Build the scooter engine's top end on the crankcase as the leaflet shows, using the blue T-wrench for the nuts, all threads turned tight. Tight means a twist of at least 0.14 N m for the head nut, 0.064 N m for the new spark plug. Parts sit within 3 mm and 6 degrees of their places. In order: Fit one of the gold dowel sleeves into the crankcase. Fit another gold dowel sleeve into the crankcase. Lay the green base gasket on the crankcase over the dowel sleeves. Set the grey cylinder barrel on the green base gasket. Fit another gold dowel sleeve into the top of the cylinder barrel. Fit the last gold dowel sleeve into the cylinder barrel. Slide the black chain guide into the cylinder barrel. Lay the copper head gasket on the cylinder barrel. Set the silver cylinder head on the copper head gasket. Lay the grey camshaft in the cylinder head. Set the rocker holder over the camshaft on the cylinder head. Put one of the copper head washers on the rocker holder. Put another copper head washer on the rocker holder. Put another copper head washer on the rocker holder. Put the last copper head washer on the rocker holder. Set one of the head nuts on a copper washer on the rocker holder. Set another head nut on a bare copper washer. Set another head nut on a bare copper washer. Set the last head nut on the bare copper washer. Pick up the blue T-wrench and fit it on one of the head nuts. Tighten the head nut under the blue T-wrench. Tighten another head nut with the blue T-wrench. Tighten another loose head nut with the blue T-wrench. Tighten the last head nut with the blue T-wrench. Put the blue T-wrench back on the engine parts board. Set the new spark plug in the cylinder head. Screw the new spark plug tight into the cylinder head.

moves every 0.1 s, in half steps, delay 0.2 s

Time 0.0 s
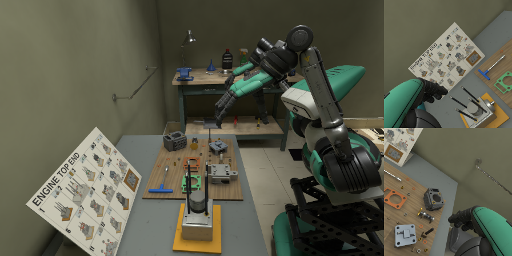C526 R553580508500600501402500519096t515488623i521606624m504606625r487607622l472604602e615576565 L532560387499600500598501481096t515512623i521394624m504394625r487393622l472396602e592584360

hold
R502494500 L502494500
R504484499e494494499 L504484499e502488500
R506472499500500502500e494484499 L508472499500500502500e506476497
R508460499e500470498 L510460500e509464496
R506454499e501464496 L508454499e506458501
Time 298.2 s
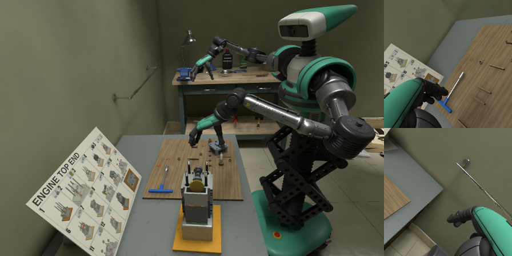C526 R513581579500600500401500486096t515487623i523604625m506606625r490540566l478539559e599560635 L513606436499600496586499449096t515510624i521397625m504396626r487396622l472398603e607578389

L527538599504524497500i500497499r500501500l500501500
L527536599504524499500
L527538597502524500500
L527538597502524500500i500497499
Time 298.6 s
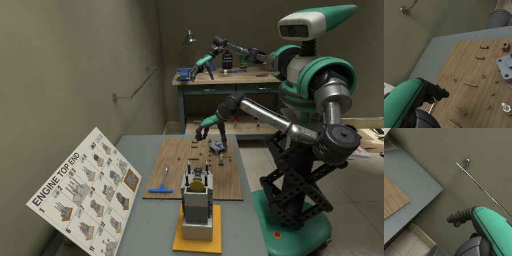C526 R513581579500600500401500486096t515487623i523604625m506606625r490540566l478539559e599560635 L519615460500600498574499432096t515509624i521400626m504397625r487396622l472400605e601589395

L527538599502524500500t500499500i500498499m500501500r500501500
L528538596502524500500
L528538596502524500500
L525544589502522500500
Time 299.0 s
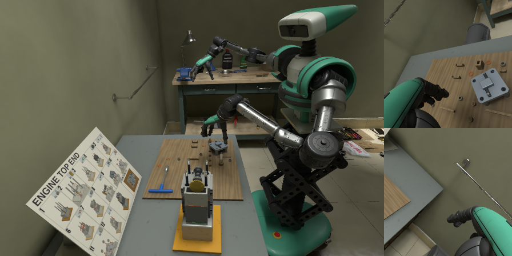C526 R513581579500600500401500486096t515487623i523604625m506606625r490540566l478539559e599560635 L524623478500600498562499422095t515509624i521401626m504397625r487397622l473401605e596596401

L523550577502520500500
L515552548502512500500
L506548519
L502532502
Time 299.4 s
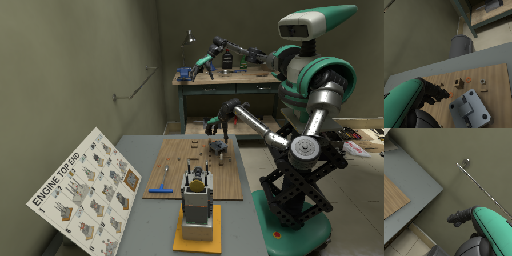C526 R513581579500600500401500486096t515487623i523604625m506606625r490540566l478539559e599560635 L529634497500600499549499413094t515508624i521402626m504398625r487397622l473401605e590606412

L502512498
hold
hold
L501506514502502500500
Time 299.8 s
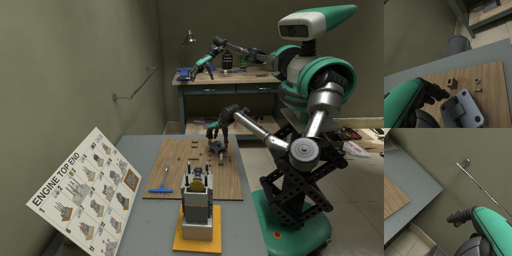C526 R513581579500600500401500486096t515487623i523604625m506606625r490540566l478539559e599560635 L529639497500600499549499413094t515508624i521402626m504398625r487397622l473401605e592607412

L503514526
L503518528
L502522522
L503522514
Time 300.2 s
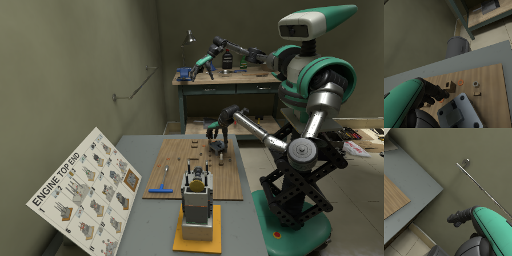C526 R513581579500600499401500486096t515487623i523604625m506606625r490540566l478539559e599560635 L530641501500600500548500412094t515508624i521402626m504398625r487397622l473401605e591609415

L503522506
L502520500
L500514500
L500506500
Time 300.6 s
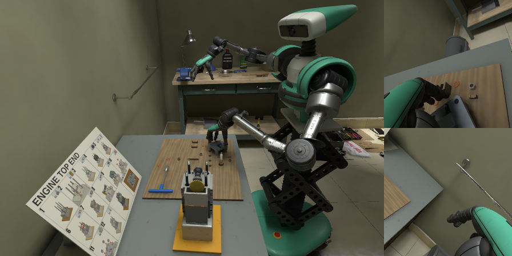C526 R513581579500600499401500486096t515487623i523604625m506606625r490540566l478539559e599560635 L530646503500600500548500412094t515508624i521402626m504398625r487397622l473401605e592610416

L500502500
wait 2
Lt500494501i500497499m500504501r500503500l500504502
Lt500492501i500499499m500506501r500505500l500505503
Li500499499r500505500l500505502
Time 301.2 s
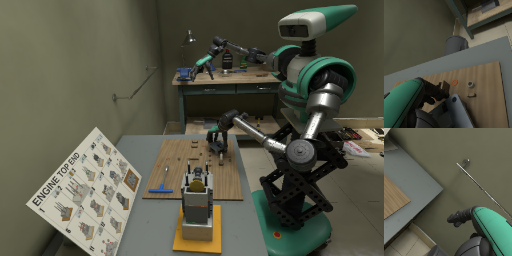C526 R513581579500600499401500486096t515487623i523604625m506606625r490540566l478539559e599560635 L530647503500600500548500412094t515508624i521402626m504398625r487397622l472400605e592611416

Lt500495500i500498499m500504500r500505500l500503501
Lt500496500m500504500r500505500l500504501
Lt500496500m500504500r500505500l500508502
Lt500496500i500491498m500504500r500505500l500509501
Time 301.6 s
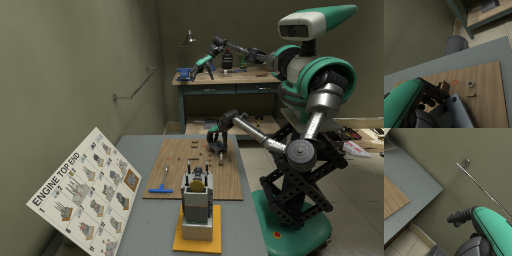C526 R513581579500600499401500486096t515487623i523604625m506606625r490540566l478539559e599560635 L530647503500600500548500412080t515499625i521405627m504404626r487404622l473407608e592611416

Lt500496500m500505500r500505500l500507501
Lt500501500r500505500l500505500
Lt500493500i501500500m500501499r500498500l500492499
Lt501474498i500510502m500505499l500488498
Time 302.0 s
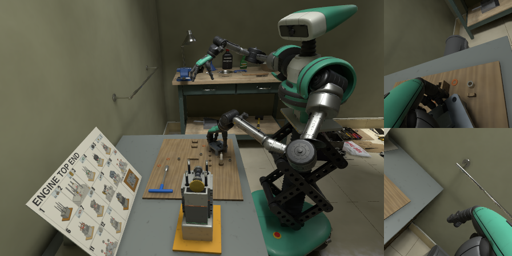C526 R513581579500600499401500486096t515487623i523604625m506606625r490540566l478539559e599560635 L530647503500600500548500412078t515497624i521399626m504409626r487409622l473417609e592611416

Lt502458493i500519503m500509499
Lt502459492i499518502m500515499r501508500
Lt502458490i499519501m501518498
L500498500l500502501
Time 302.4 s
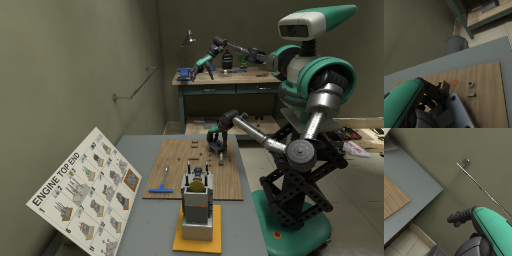C526 R513581579500600499401500486096t515487623i523604625m506606625r490540566l478539559e599560635 L530647503500600500548500412071t516492624i521405627m504407625r487406622l472406607e592611416

L500492500i500517501r500508500
L500484500t501457490i500517501
L500470500
L500460500
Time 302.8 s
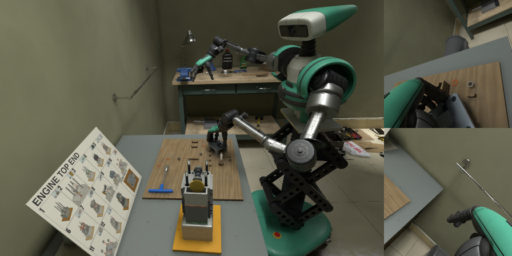C526 R513581579500600499401500486096t515487623i523604625m506606625r490540566l478539559e599560635 L530646503501600500548500412071t516493625i521407628m504409625r487409622l472408608e592610416

L500458500
L500464500
L500478500
hold
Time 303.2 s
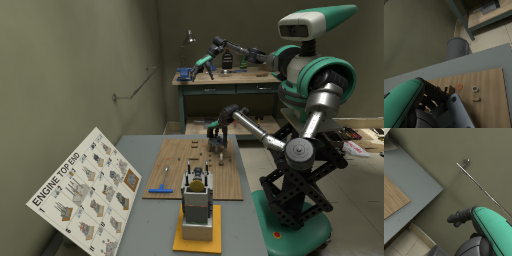C526 R513581579500600499401500486096t515487623i523604625m506606625r490540566l478539559e599560635 L530638503500600500548500412071t516493625i521407628m504409625r487409621l472408608e589609416

hold
L500478500
L500452500t500456489i500515501m501515498
L500424500
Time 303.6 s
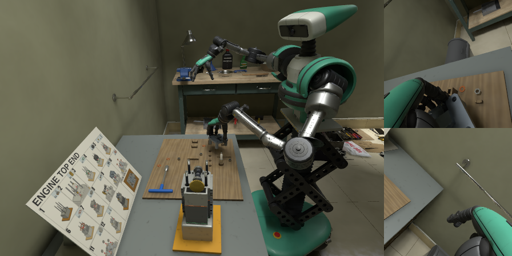C526 R513581579500600499401500486096t515487623i523604625m506606625r490540566l478539559e599560635 L530637503501600500548500412071t516493625i521407628m504409625r487409621l472408608e589608416

L500404498
L497392494500498500500
L495392485500496500500
L490408457500490500500
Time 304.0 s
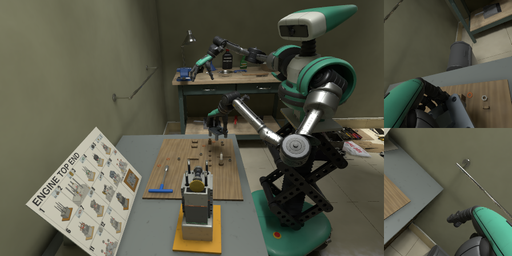C526 R513581579500600499401500486096t515487623i523604625m506606625r490540566l478539559e599560635 L530619503500600500548500412071t516493624i521407628m504409625r487409621l472408608e582603417

L482428428500484500500
L476452407502480500500
L474468397502478498500
L474476395502476498500
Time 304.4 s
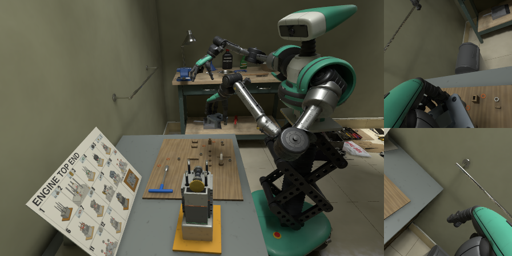C526 R513581579500600499401500486096t515487623i523604625m506606625r490540566l478539559e599560635 L527601492500600501556501417071t515493624i521407628m504409625r487409621l472408608e582596410

L472476395500476500500
L472476395500476500500
L474474395500476500500
L474474395500476500500
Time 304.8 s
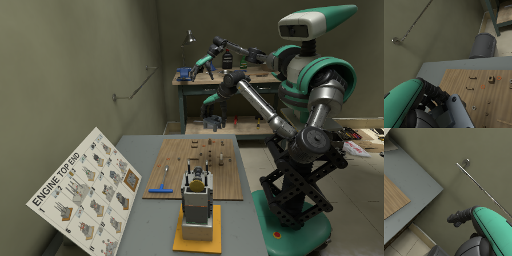C526 R513581579500600499401500486096t515487623i523604625m506606625r490540566l478539559e599560635 L521596469500600502570502428071t515493624i521407628m504409625r487409621l472408608e592590400

L474474393500476500500e535466469
L474476393500476500500e530466474
L474474395500476500500
L474476395500476500500
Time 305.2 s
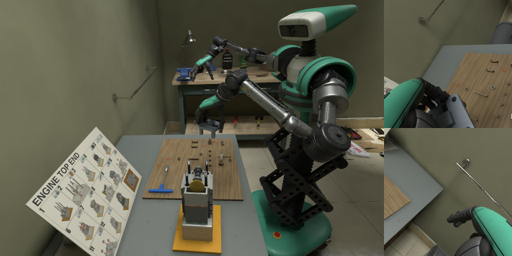C526 R513581579500600499401500486096t515487623i523604625m506606625r490540566l478539559e599560635 L516592449500600503580502440071t515493624i521407628m504409625r487409621l472408608e598585395

L472474395500476500500
L472474395500476500500
L474474395500476500500
L474476395500476500500
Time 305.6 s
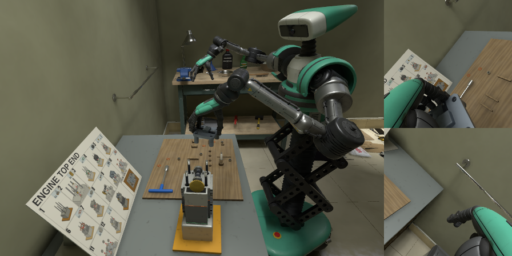C526 R513581579500600499401500486096t515487623i523604625m506606625r490540566l478539559e599560635 L509586423500600505590502457071t515493624i521407628m504409625r487409621l472408608e602579391

L474474395498476500500
L475474399498476500500
L476476405500478500500
L482482424500482500500
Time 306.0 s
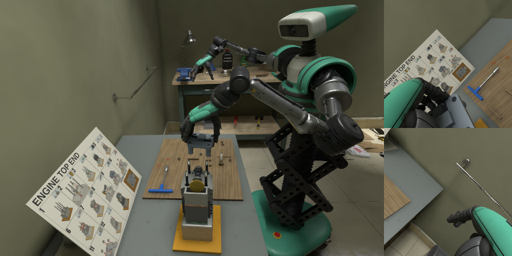C526 R513581579500600499401500486096t515487623i523604625m506606625r490540566l478539559e599560635 L504581400499600505597502474071t515493624i521407628m504409625r487409621l472408608e598576392

L486486446498486500500
L493492473
hold
hold
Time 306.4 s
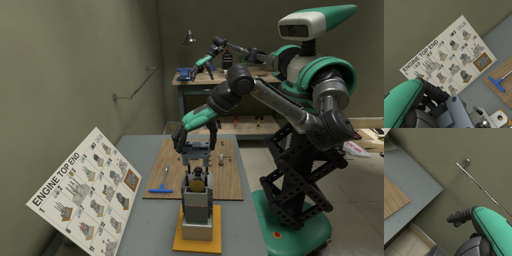C526 R513581579500600500401500486096t515487623i523604625m506606625r490540566l478539559e599560635 L500578385499600506599502486071t515493624i521407628m504409625r487409621l472408608e594573393

Lt500456490i500514501r501508500
hold
hold
L503510514
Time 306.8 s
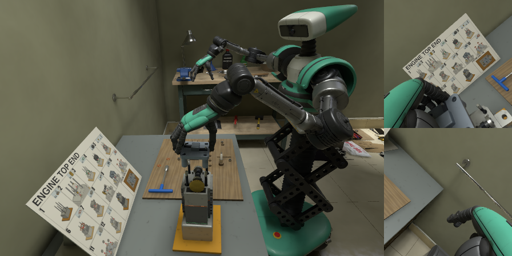C526 R513581579500600499401500486096t515487623i523604625m506606625r490540566l478539559e599560635 L500578385499600505599502486071t515493624i521407628m504409625r487409621l472408608e594573393

L505524528498498500500
L506530531
L506528529
L505516517
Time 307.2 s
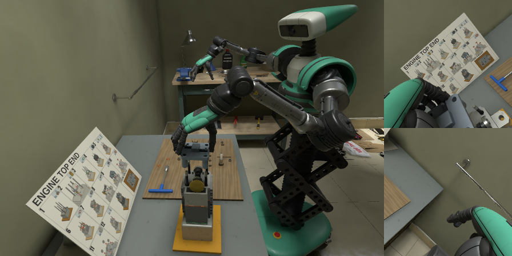C526 R513581579500600499401500486096t515487623i523604625m506606625r490540566l478539559e599560635 L501582388499600504599502487071t515493624i521407628m504409625r488409621l472408608e598575392

hold
hold
hold
L500498502
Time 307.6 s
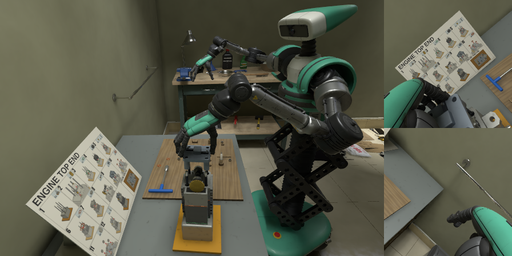C526 R513581579500600499401500486096t515487623i523604625m506606625r490540566l478539559e599560635 L501585391499600504599502487071t515493624i521407628m504409625r488409621l472408608e599576391

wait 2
L500498500502498498500
hold
Lt502456490i500513501m500515499
L500500500
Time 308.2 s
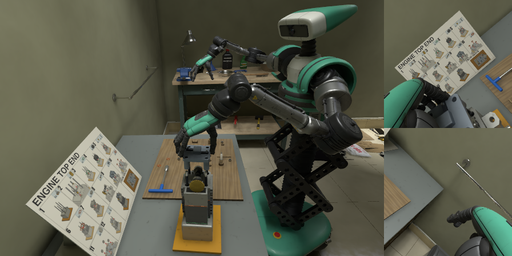C526 R513581579500600500401500486096t515487623i523604625m506606625r490540566l478539559e599560635 L501585391500600505599501488071t515493624i521407628m504409625r488409621l472408608e599576392

L498502498
L498504498
L500504498
L500504498
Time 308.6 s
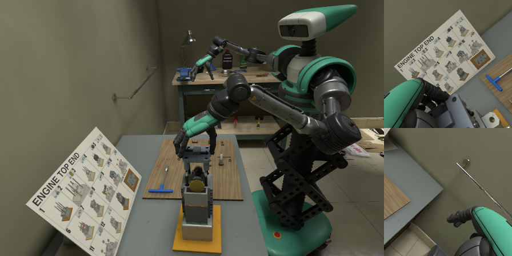C526 R513581579500600499401500486096t515487623i523604625m506606625r490540566l478539559e599560635 L501586391500600505599501488071t515493624i521407628m504409626r488409621l472408608e598576392

L500504500
L502506502
L502508502t504455487i499519499m501518497r500506500l500502501
L500514500i499521497m501520496r500506500l500506501
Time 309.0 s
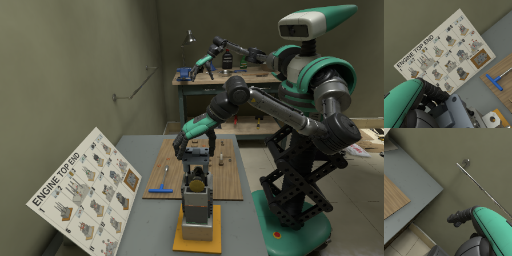C526 R513581579500600499401500486096t515487623i523604625m506606625r490540566l478539559e599560635 L501587391500600505599501488065t515490624i521409628m504411626r488410621l472408608e599577392

L496526503t504460486i499517495m501516497r500506500l500507501
L494534501t502477490i500518492m500519497r500506500l500510500
L498530500t497523511i501503500m500497502r500502500l500501500
L502520500t496524514m500498503r500505500l500503500
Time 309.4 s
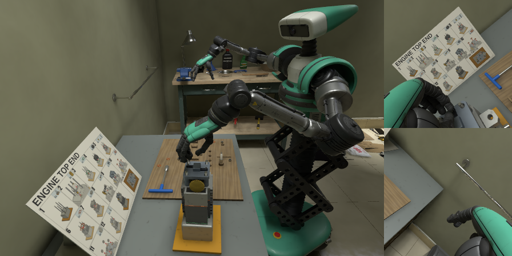C526 R513581579500600499401500486096t515487623i523604625m506606625r490540566l478539559e599560635 L501591391500600505599501488000t519445612i520432624m504431622r488419621l472415610e601578391

Lt497519510i500499502m500500503r500505500l500504500
Li500503501m500503501l500503500
Lt500500501i500504500m500505500r500505500l500503500
Lt500498501i500506500m500501500r500505500l500504500
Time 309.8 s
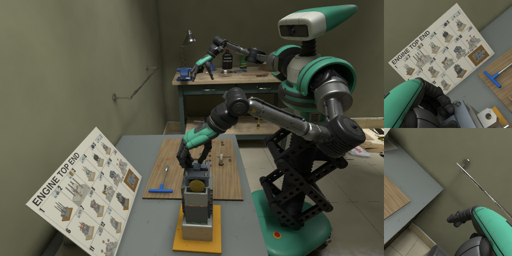C526 R513581579500600499401500486096t515487623i523604625m506606625r490540566l478539559e599560635 L501594391500600505599501488015t515464624i521434625m504434625r488425622l472421610e602579391

L500496500t500510501i500498500m500499500r500507500l500510500
L500484500t500518499i500490499m500492499r500499500l500502500
L500472498t500524498i500483499m500487499r500492500l500494500
L500464500t500519499i500482500m500484500r500487500l500486500
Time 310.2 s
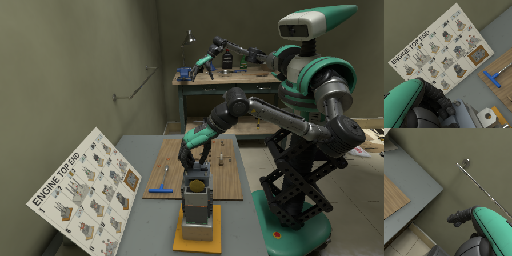C526 R513581579500600499401500486096t515487623i523604625m506606625r490540566l478539559e599560635 L501594391500600505599501488018t515469625i521436626m504434625r488431622l472428610e601578391

L500468502t500515500i500484500m500484500r500485500l501487500
L500482502t500514500i500484500m500483500r500483500l501488498
L500494500t500515500i500486500m500483500r500482500l501489496
Lt500514500i500488500m500486500r500485500l500490496
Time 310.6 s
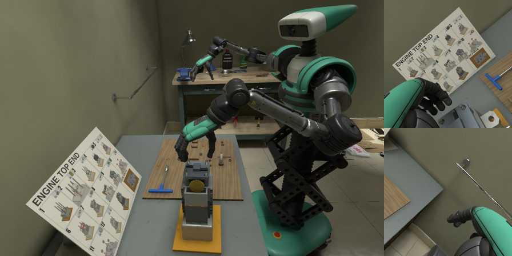C526 R513581579500600499401500486096t515487623i523604625m506606625r490540566l478539559e599560635 L501587391500600505599501488064t515493624i521414625m504414625r488415622l472412610e599577392

hold
Lt500503500i500496500l499493497
Ll499496498
Li499499500m500510500r500503500
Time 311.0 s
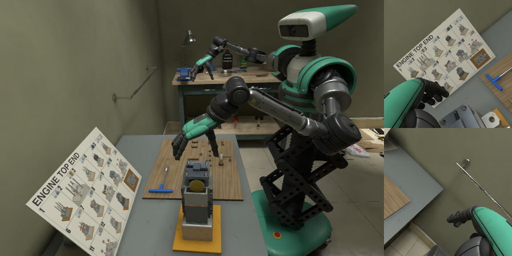C526 R513581579500600499401500486096t515487623i523604625m506606625r490540566l478539559e599560635 L501587391500600505599501488096t515509624i521399625m504398625r488397622l473402605e599577392

Lt500502499i496498499m500532492r499523498l501511504
Lt500503499i495497499m501551470r501555477l504541501
Lt500503499i495497499m502544456r502555452l507559477
Lm502522465r502531450l505544453
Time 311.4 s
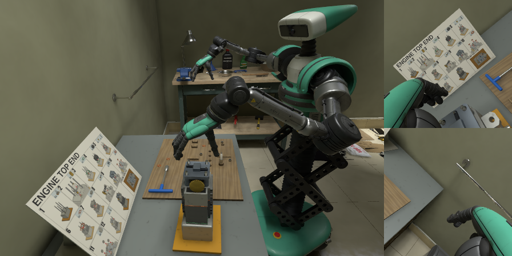C526 R513581579500600499401500486096t515487623i523604625m506606625r490540566l478539559e599560635 L501587391500600505599501488085t515509624i519397625m504423620r487415621l473408608e599577392

Lm501506483r501508474l502516460
Li500499500m500502493r501501494l500501481
Lm500500495r500500498l500499493
Lr500500498
